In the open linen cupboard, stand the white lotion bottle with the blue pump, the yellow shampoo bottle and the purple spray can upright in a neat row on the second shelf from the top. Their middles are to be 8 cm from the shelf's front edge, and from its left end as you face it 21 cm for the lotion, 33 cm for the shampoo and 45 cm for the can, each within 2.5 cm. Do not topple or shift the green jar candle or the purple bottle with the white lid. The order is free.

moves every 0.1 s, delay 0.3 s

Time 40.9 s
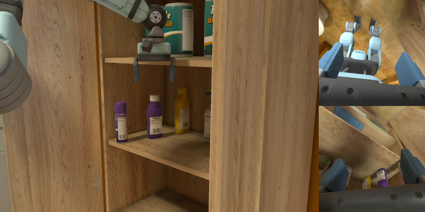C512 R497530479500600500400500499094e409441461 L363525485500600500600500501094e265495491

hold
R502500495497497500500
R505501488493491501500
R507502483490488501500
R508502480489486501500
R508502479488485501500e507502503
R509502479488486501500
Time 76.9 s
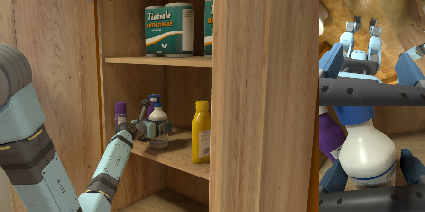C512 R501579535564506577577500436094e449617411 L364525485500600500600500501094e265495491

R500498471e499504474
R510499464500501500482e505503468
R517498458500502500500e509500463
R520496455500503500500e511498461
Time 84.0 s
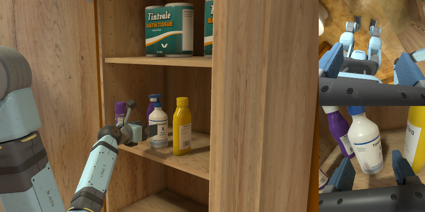C512 R488576517561505579579500439068e446620392 L363525485500600500600500501094e265495491

R458501526500495500500
R463501523500496500500
R469501520500496500500
R477500515500497500500e487499512
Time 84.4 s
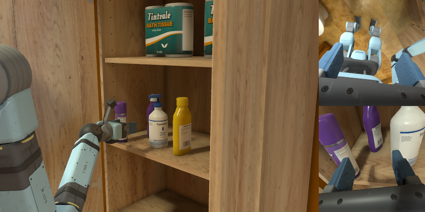C512 R468577528555505584584500445068e436621401 L363525485500600500600500501094e265495491

R485501511500498500500
R492500506
hold
R500501500
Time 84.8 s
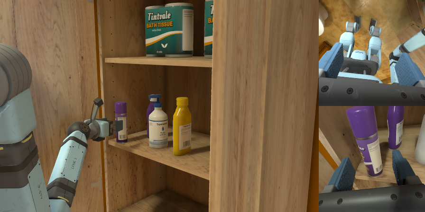C512 R455577537551505586586500449068e429621408 L363525485500600500600500501094e265495491

hold
R501500501500500500509
R505500505
R510501511500499500500
R514502518
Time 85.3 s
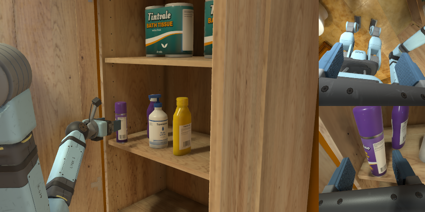C512 R454577538550505586586500450068e428621409 L363525485500600500600500501094e265495491

R516502522
R515502523
R513501521
R510500517e503495515
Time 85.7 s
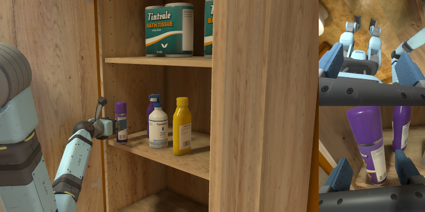C512 R459578544550505587587500450077e432620413 L364525485500600500600500501094e265495491

R507500511
R503500506
hold
R500500500
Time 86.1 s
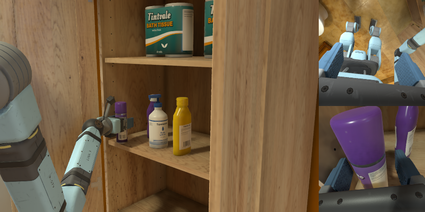C512 R464578552550505587587500450077e435617421 L364525485500600500600500501094e265495491

R500500499500500500460
R500500499500500500460
R500500500500500500460
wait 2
R500500500500500500460
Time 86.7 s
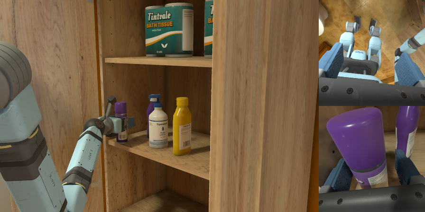C512 R465578553549505587587500450077e436617422 L363525485500600500600500501094e265495491

R500500500500500500460
R500500500500500500490
R500500500500500500490
R500497500500500500490
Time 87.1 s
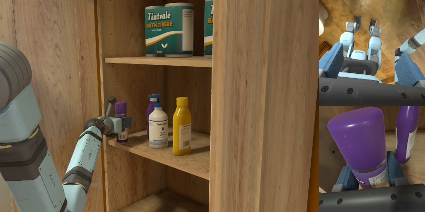C512 R465578553549505587587500450047e436617422 L363525485500600500600500501094e265495491

R500492500
R500488500
R500488500
R500492500
R500496500
hold
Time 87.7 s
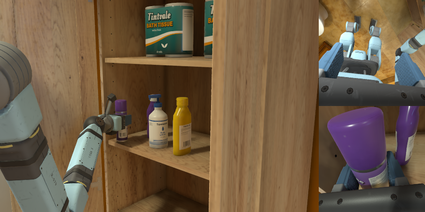C512 R465576553549505587587500450047e437616423 L364525485500600500600500501094e265495491

hold
R504500492500501500500
R509500482
R516500472500502500500e507506478
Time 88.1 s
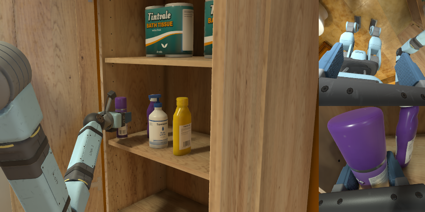C512 R465573553549505587587500450047e438616424 L363525485500600500600500501094e265495491

R522500464500503500500e508507471
R526500459500503500500e513506466
R528500457500503500500
R530500457500504500500
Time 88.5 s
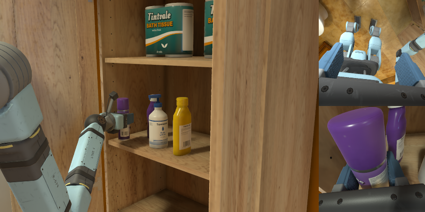C512 R469574546551505586586500449047e440618418 L363525485500600500600500501094e265495491

R531500459500504500500
R533500460500503500500e516498463
R534500460500503500500
R536500462500503500500
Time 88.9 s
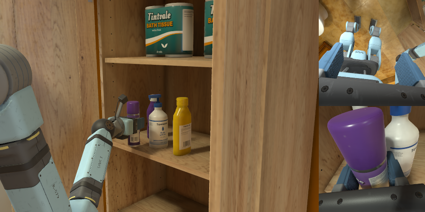C512 R481574527555506583583500445047e447620402 L363525485500600500600500501094e265495491

R539500464500503500500
R541501466500503500500e517491467
R542500469500504500500
R544500474500504500500
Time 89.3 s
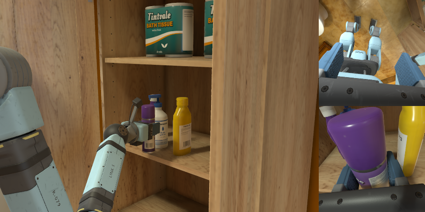C512 R496574509559506581581500441047e456618384 L363525485500600500600500501094e265495491

R545501479500504500500
R547500484500504499500e517490491
R547500490500505500500
R542501498500505500500
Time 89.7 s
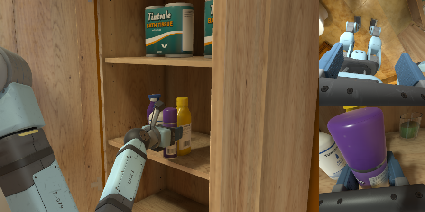C512 R516574495562506578578500437047e464612371 L363525485500600500600500501094e265495491

R536501505500504500500
R528503508500503500500
R520506509500503500500
R510509506
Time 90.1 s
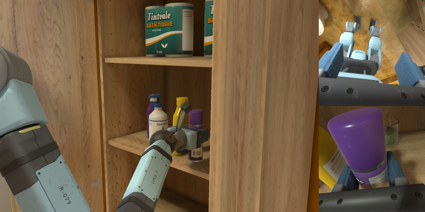C512 R536574491567505574574500432047e472608370 L364525485500600500600500501094e265495491

R503509503500501500532e493505506
R500506500500500500500e494504503
hold
hold
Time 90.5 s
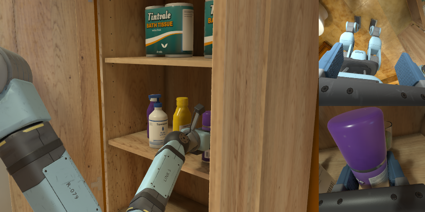C512 R546577494570505571571500430047e475608375 L364525485500600500600500501094e265495491

hold
hold
hold
hold
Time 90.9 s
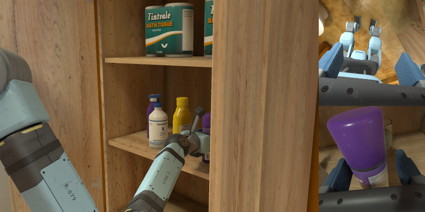C512 R546578494570505571571500430079e474609376 L363525485500600500600500501094e265495491

R494500494
R486499486
R478498477
R471496471
R468496467e473504469
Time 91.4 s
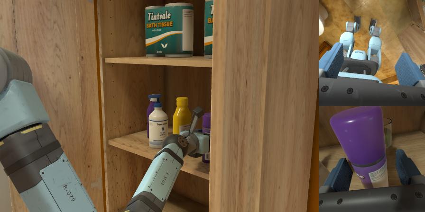C512 R544579492570505571571500430079e473609374 L364525485500600500600500501094e265495491

R466496466500500500515
R466496466
R467496466
R471497470
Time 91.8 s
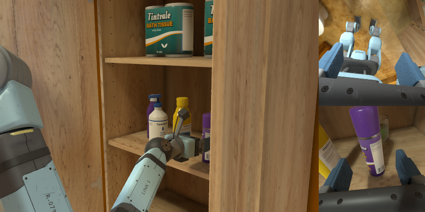C512 R530577479570505571571500430079e464610362 L363525485500600500600500501094e265495491

R475498475e470498477
R481499481
R487499488
R494500494
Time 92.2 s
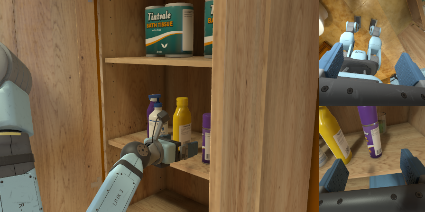C512 R516575465570506571571500430094e451609347 L363525485500600500600500501094e265495491

hold
hold
hold
hold
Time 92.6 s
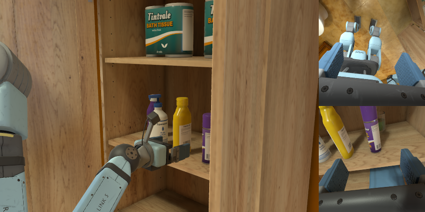C512 R511575460570505571571500430094e443608341 L363525485500600500600500501094e265495491

hold
hold
hold
hold
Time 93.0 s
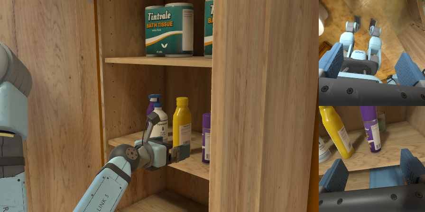C512 R512575460570505571571500430094e443608341 L363525485500600500600500501094e265495491

hold
hold
hold
hold
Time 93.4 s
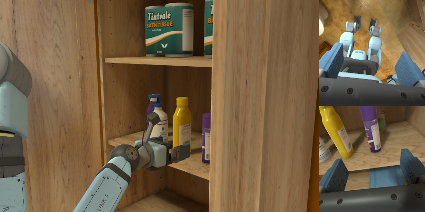C512 R512575460570505571571500430094e443608341 L363525485500600500600500501094e265495491

done
